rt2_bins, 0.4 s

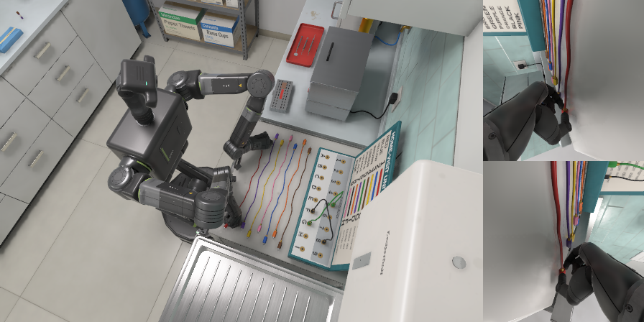R 353 -193 8, -17 -80 -57, 98 -21 0, 1, tips 18 35 107, 18 58 108, 6 45 62, -10 42 56, -22 42 51. L 362 267 7, -13 80 -58, -99 -16 0, 2, tips 19 -34 107, 19 -57 108, 6 -45 62, -10 -42 56, -22 -41 51. Base. Camera 589 -397 1222, -21 38 -90, 93 36 -7

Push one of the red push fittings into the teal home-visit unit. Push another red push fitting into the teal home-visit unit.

0 127 128 121 128 128 128 255 127 123 130 127 132 130 128 128 128 128 128 128 128 128 128 127 128 121 128 128 128 254 127 133 131 127 124 131 128 128 128 128 128 128 128 128 128 128 128 128
